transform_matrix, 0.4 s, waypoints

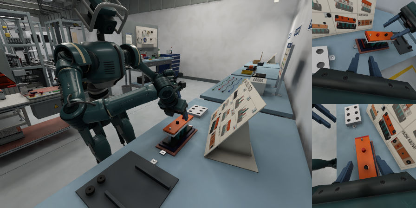R 535 -72 125, 11 62 -78, 99 -14 2, 67. L 460 126 123, 55 -59 -59, -61 -77 19, 28. Base. Camera 714 -645 428, -42 82 -38, 89 46 1
right matrix: 0.093 0.990 0.105 0.535 0.775 -0.139 0.616 -0.072 0.625 0.024 -0.781 0.125; gripper: 0.067
left matrix: 0.571 -0.609 0.551 0.460 -0.256 -0.769 -0.586 0.126 0.780 0.193 -0.595 0.123; gripper: 0.028
base: 0.000 0.000 0.000

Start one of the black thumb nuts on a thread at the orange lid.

right matrix: -0.276 0.960 0.052 0.492 0.864 0.224 0.450 -0.174 0.420 0.169 -0.891 0.134; gripper: 0.040
left matrix: 0.571 -0.609 0.551 0.460 -0.256 -0.769 -0.585 0.126 0.780 0.193 -0.595 0.123
